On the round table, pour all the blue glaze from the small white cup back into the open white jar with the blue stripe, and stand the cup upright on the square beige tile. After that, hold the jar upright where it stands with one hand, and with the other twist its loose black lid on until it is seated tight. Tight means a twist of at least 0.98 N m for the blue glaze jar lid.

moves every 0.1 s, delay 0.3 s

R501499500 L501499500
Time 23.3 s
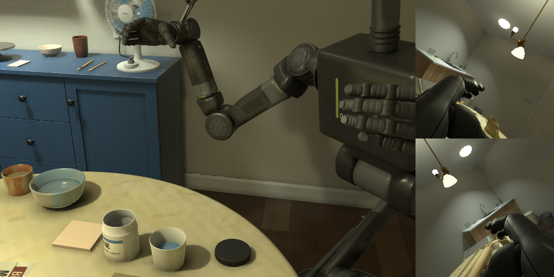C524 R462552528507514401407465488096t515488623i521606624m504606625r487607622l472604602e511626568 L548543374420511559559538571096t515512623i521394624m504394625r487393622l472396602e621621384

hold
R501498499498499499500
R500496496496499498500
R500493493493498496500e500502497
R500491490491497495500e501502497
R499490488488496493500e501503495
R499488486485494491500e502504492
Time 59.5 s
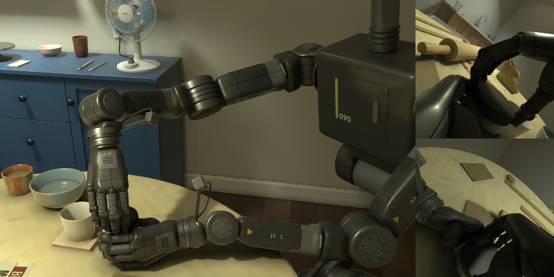C524 R455623432501600500522500402066t515504625i521585625m504585625r488580622l473582609e494588515 L450634434413518547549509587053t516490623i520422625m503422625r488421621l472420609e581638434

R500501500500536500500r501498500
R500501500500536500500
R500501500500536500500
R499501500500536500500m501487498r500496500
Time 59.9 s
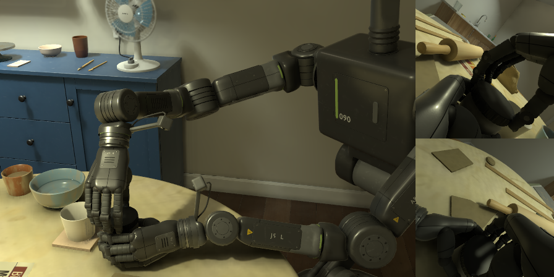C524 R455623432501600499476500403066t514503625i521584625m504585625r487579621l473582609e492592524 L450634434414518547549509587053t516490623i520422625m503422625r488421621l472420609e581638434

R499501500501536500500
R500501500501536500500
R500501500500536500500t503544492r501499500
R500501500500535500500e506495479
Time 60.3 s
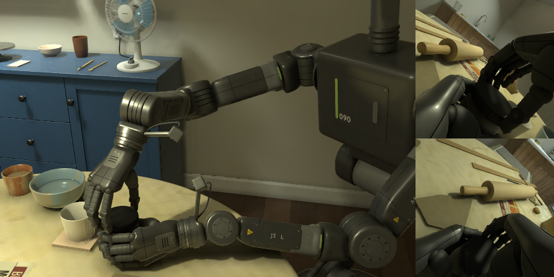C524 R454623432500600499436499423066t513503625i521584625m504585625r488579622l473582609e492593524 L450634434413518547549509587053t515490623i520422625m503422625r488421621l472420609e581638434

R500501501501531500500 Lt498454488m501516496
R501501501501525500500t505544492i499470494r500496499
R501501501501515500500
hold
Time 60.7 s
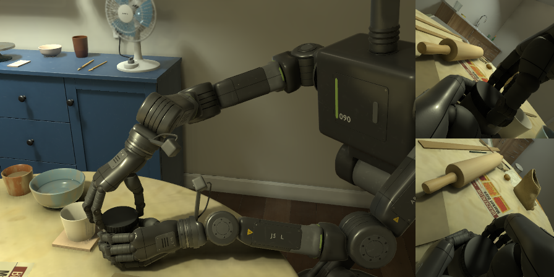C524 R454623432500600499407500464066t513503625i521584626m504585625r488580622l473582609e494592516 L450634434414518547549509587053t515490623i520422625m503422625r488421621l472420609e581638434

Rr500498500
hold
Rt504534497i499477497m500490499r500499500
Rt501512501i499492500m500497500r500499500
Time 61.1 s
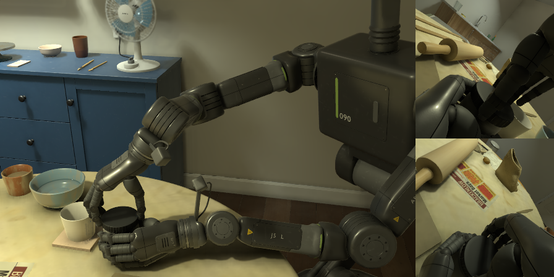C524 R454623432499600500402499481066t513503625i522584626m504585625r487579621l473582609e495591513 L450634434414518547549509587053t515491623i520422625m504422625r488421621l472420609e581638434

Rt500499500i500501500m500501500r500501500l500501500
Rt500499500i500501500l500502500
Rt500499500i500502500m500502500r500502500l500503500
Rt500499500i500502500m500502500r500503500l500503500
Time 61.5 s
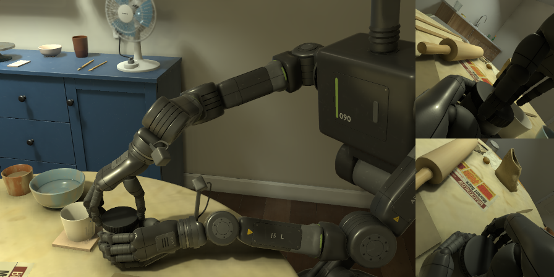C524 R453623432499600500402499481069t514501625i522585626m504586625r487579622l472582609e495591513 L450634434414518547549509587053t514491623i520422625m504422625r488421621l472420609e581638434

Rt500495500i500507500m500508500r500508500l500507499 Lt500453488i500524495r500507499l501506501
Rt501494500i499511500m500509500r500514500l500512497
Rt501494500i499508500r500514500
Rt502494499l500507498 Ll501505500
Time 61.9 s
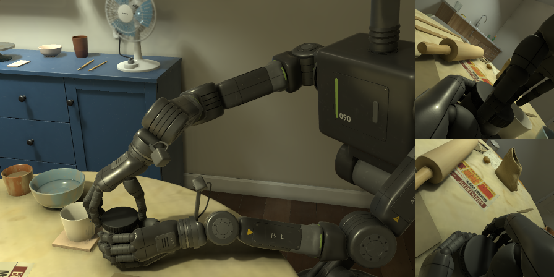C524 R454624432500600500402500481074t513499625i522588626m504589625r487583622l472586609e495591513 L450634434413518547549509587053t514491623i520422625m504422625r488421621l472420609e581638434

R502498499500498500500t502494499
R502497499500487500500t502493498
R502495500500473500500t502493498
R501496501500461500500
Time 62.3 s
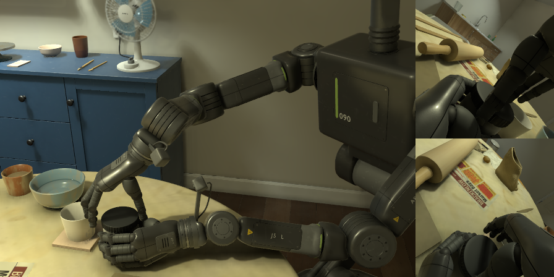C524 R453624432500600500402500481084t514497625i521596626m504596625r487596622l472596606e495591513 L450634434413518547549509587054t515491623i521422625m504422625r487421621l472420609e581638434

R501496501499452500500t500502500
R502497501499450500500t499506501
R501498502500450500500t499506501e495494511
R501499501500452500500
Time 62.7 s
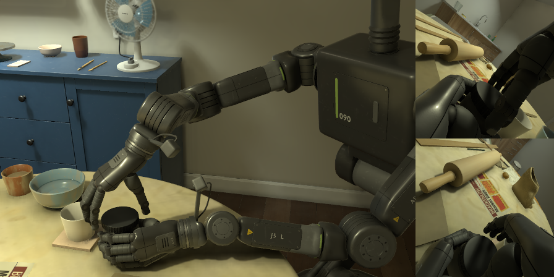C524 R454622432500600500419500441091t516491623i521596626m504596625r487597622l473596607e492593522 L450634434413518547549509587053t514491623i521422625m504422625r487421621l472419609e581638434

R500499501499454500500
R502500500499457500500
R501501501500462501500 Lt501453488m501516495l500506501
R501501500500474501500
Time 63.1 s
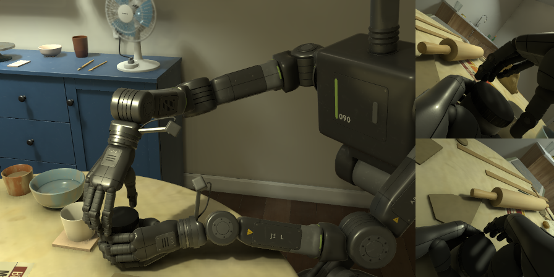C524 R454622432501600500487500401085t515496624i521596626m504596625r487597622l472596607e491590522 L450634434413518547549509587053t514491623i521422625m504422625r487421621l472419609e581638434

Ri501499500
Ll501505500
Ri502498500
R502500501m500499500l500499500
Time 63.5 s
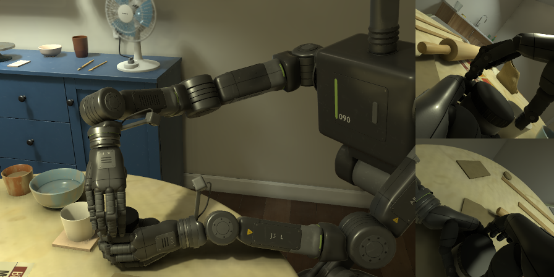C524 R454623432500600499524499403085t515497624i520598625m504596625r487597622l472596607e494586513 L450634434413518547549509587054t515491623i521422625m504422625r487421621l472420609e581639434

Rt500505500i501493500m500495500r500495500l500495502
Rl500495502
Ri501492501m500495500l500494501
Rt500499500i501491501m500495500r500495500l500495500
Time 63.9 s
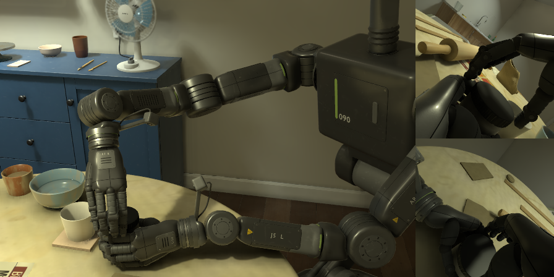C524 R454623432500600500524499403085t515497625i520598625m504596625r487597622l473594607e494586513 L450634435413518546548509587054t515491623i521422625m504422625r487421621l472419609e581639435

Ri501491501m500495500r500495500l500497500
Rm500495500r500495500l499501499
Rm500495500r500495500l499503498
R501501501501499500500i501492501m500495500r500495500l499503498
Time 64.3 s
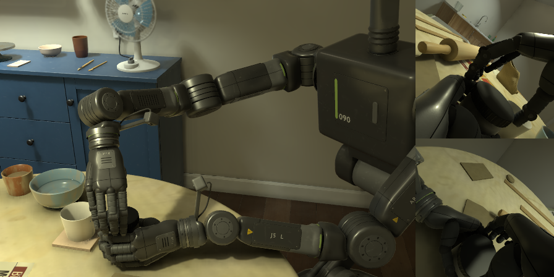C524 R454623432500600499524499403078t515499624i520596624m504589625r487590622l474584611e494586513 L450634435413518546548509587053t515491623i521422625m504422625r487421621l472419609e581639435

Ri501492501m500495500r500495500l499505498
Rm499500500r500495500l499508498
Rm500501500r500495500 Lt502453488
Rr500495500
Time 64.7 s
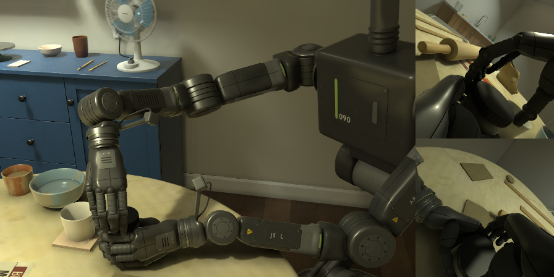C524 R454623432501600499525499403076t515498624i520594625m504584625r487583622l474583611e494586513 L450634435413517546548509587054t515491623i521422625m505422625r487421621l472419609e581639435

Rr500495500
Ri500494500r500495500
R502500501i500495500r500495500
Ri500495500r500495500
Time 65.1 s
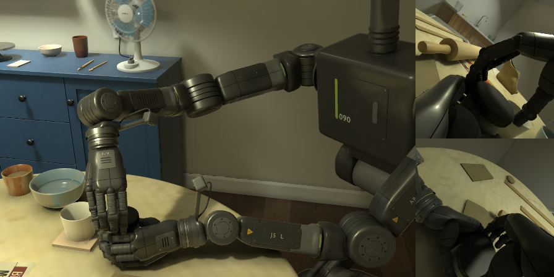C524 R454623432501600499525499403073t515499624i521588625m504586625r487577622l472590609e494586513 L450634435413518546548509587054t515491624i521422625m505422625r488421621l472420609e581639435

Rt500510501i500495500m500497500r500506500
Rt501529499i500486499m500492499l500499500
Rt502546494i500477497m500488498l500498501
Rt503547492i499474497m500486498l500498501
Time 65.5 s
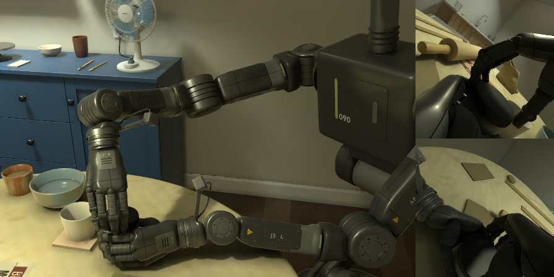C524 R454623432500600500525500403072t515499625i521586625m504585625r487574622l472590609e494586513 L450634435413518547549509587054t515491624i521422625m505422625r488421621l472420609e581639434

R502498500500506500500t503546491i499471496m501484497r501493499l500497501
R502498500500515500500i499471495m501483497r501493499l500499500
R501499500500524501500t505545491e494509523
R501499500500531501500i498470495r500499500
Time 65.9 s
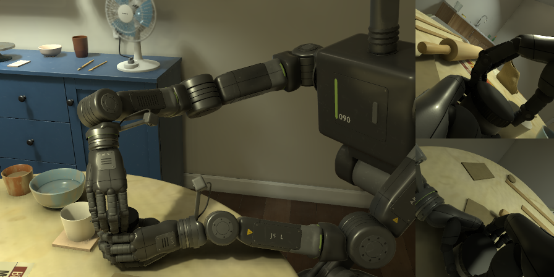C524 R454623432501600500522500402066t514505625i521586625m503585625r487580622l472588610e494587514 L450634434413518547549509587053t515491623i521422625m505422625r488421621l472420609e581638434

R502499500500534500500t506546490i498471495
R502499499500535500500
R502499499500536500500
R502499499500536500500
